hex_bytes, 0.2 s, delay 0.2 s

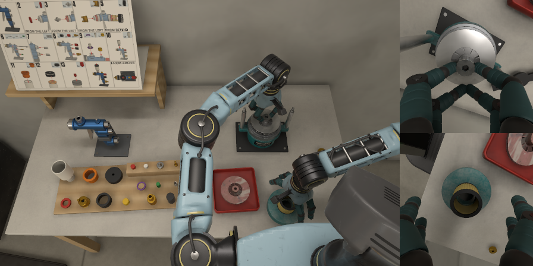R 239 927 285, 1 100 0, -48 0 88, 112, tips 18 -73 127, 19 72 128, -19 72 128, -19 -72 128. L 180 889 575, 0 100 0, -91 0 -41, 21, tips 18 17 130, 19 -20 130, -19 -6 127, -19 5 127. Base. Camera 1032, -4 87 49, 100 4 0

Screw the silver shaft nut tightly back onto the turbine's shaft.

80080080080080080000080080080080080080080080080080080080081779E8067FB801DA2F21800800800800800800800800800800800800800800800
